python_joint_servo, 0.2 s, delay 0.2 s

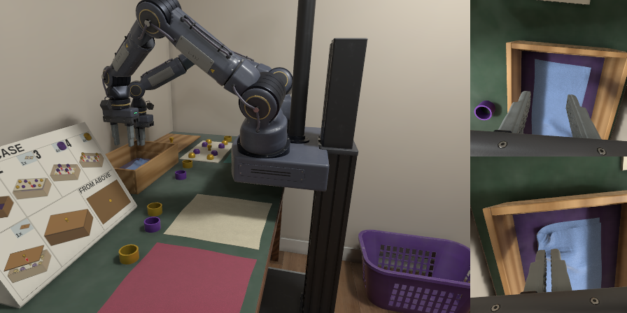R joints -3 70 12 56 -35 62 -63, 626 -96 99, 0 1 -100, -100 0 0, 6. L joints -5 52 8 79 -31 57 -61, 558 124 166, 0 0 -100, 100 0 0, 45. Torso joints 584. Base. Camera -65 1034 464, 22 -92 -32, -97 -24 2
right.servo_j([-0.061, 1.224, 0.205, 0.976, -0.610, 1.087, -1.105])
right.gripper.move(0.006)
left.servo_j([-0.080, 0.905, 0.145, 1.377, -0.548, 1.001, -1.062])
left.gripper.move(0.045)
torso.move(0.584)
base.move(0.000, 0.000, 0.000)

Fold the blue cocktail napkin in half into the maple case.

right.servo_j([-0.038, 1.351, 0.187, 0.879, -0.624, 1.037, -1.132])
right.gripper.move(0.000)
